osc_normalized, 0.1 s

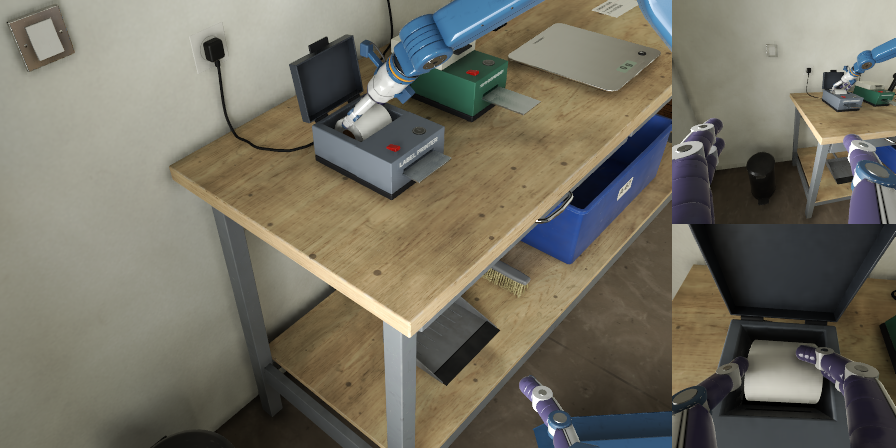R 684 -446 1013, 45 -46 -77, -64 -76 8, 64, tips 0 -47 145, 12 21 144, -12 47 147. L 605 323 1128, 57 -80 -18, -82 -57 -4, 126, tips 0 75 145, 12 -74 147, -12 -74 147. Camera 701 655 1680, 4 -75 -66, -100 1 -7

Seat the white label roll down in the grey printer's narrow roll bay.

[0.003, 0.001, -0.011, 0.000, 0.000, 0.000, 0.22, 0.000, 0.000, 0.000, 0.000, 0.000, 0.000, 0.000, 0.000, 0.000, 0.000, 0.000, 0.000, 0.000, 0.000, 0.000, -1.00, 0.000, 0.000, 0.000, 0.000, 0.000, 0.000, 0.000, 0.000, 0.000]
